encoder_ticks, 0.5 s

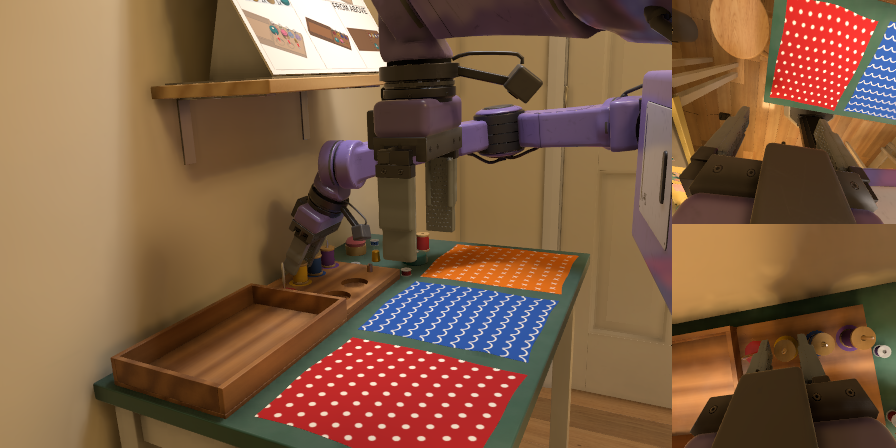R joints 86 29 88 81 -95 -86 92, 668 -134 59, 49 -8 -87, -16 -99 0, 38. L joints 156 66 49 128 -21 -115 82, 360 250 232, 0 0 -100, -17 -99 0, 94. Torso joints 650. Base. Camera 252 758 373, 34 -91 -24, -94 -34 -5
3025,2381,3055,2972,962,1067,3093,38,3828,2803,2607,3507,1814,738,2986,94,650,0,0,2048

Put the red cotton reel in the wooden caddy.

3056,2417,3049,3063,994,1018,3154,38,3832,2800,2608,3503,1822,733,2987,94,646,0,0,2048
